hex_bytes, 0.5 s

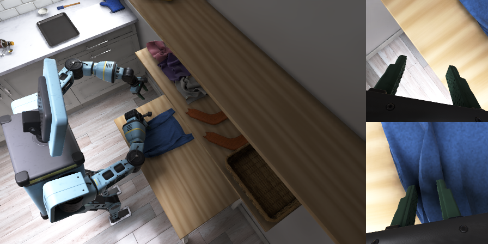R -256 1398 782, 30 93 21, 54 1 -84, 30. L -283 1324 992, 36 93 -1, -29 10 -95, 60. Base. Camera 2236, -1 87 50, 100 1 0

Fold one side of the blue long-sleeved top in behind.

7C9806888800800800BAB800800800800800800746800800800
